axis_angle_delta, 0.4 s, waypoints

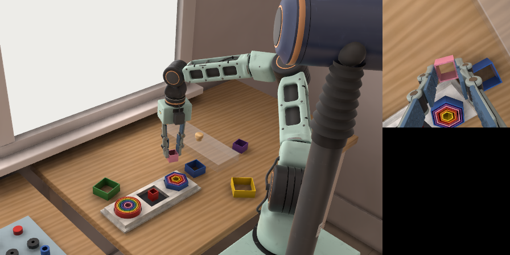R 565 -135 71, 0 0 -100, -38 -93 0, 31. Base. Camera -376 784 970, 58 -62 -52, -70 -71 7

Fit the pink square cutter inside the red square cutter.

position: -7.1 12.6 1.4; rotation: 0.02 0.02 1.00 17.0; gripper: 2.8
